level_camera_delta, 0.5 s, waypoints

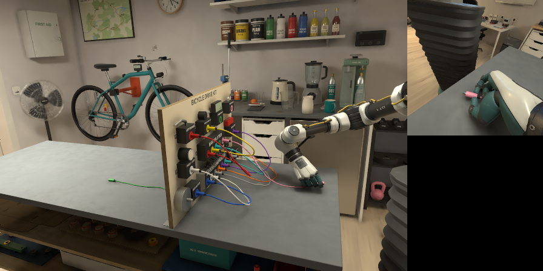R 431 551 1048, 49 87 2, 5 0 -100, 1, tips 18 35 106, 20 56 108, 7 44 64, -10 41 57, -21 41 52. Base. Camera 560, -2 29 96, 100 5 0

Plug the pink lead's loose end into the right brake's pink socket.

R467457521514526498499t500504499i499495498m500500499r499501499l500500500 B500500500
